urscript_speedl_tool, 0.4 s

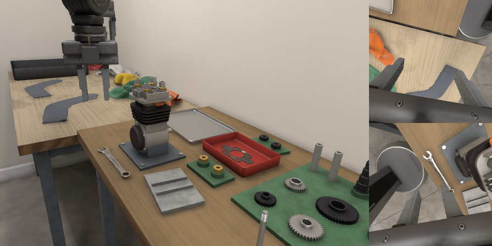R -201 170 584, 1 100 -1, 97 0 25, 36. L -272 74 849, 0 100 0, -83 0 -55, 90. Base. Camera 339, 1 37 93, 100 -3 0

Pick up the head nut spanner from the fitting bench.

speedl(in_tool([0.072, -0.006, 0.207, 0.01, 0.00, -0.73]), a=5) # right
rq_move(172) # right
speedl(in_tool([0.000, 0.000, 0.000, 0.00, 0.00, 0.00]), a=5) # left
rq_move(47) # left
set_base([0.000, 0.000, 0.000])
